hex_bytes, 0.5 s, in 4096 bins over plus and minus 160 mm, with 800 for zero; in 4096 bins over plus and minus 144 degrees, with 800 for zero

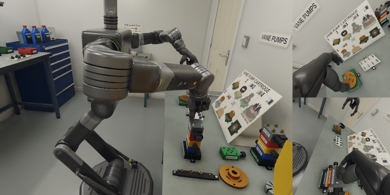R 203 357 616, 0 100 -1, 46 1 89, 7, tips 15 31 125, 15 63 125, 7 43 74, -10 41 66, -21 39 59. L 264 282 1034, 1 100 0, -99 1 11, 72, tips 15 -3 125, 23 -90 126, 6 -91 126, -10 -40 66, -22 -39 59. Base. Camera 530, 2 41 91, 100 -4 0

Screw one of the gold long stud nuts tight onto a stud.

7FC80D7FD7FF8054CCEB38008008008008008008008008008008008008008008007FE7F78048008008003E6800800800800800800800800800800800800800800800800800800
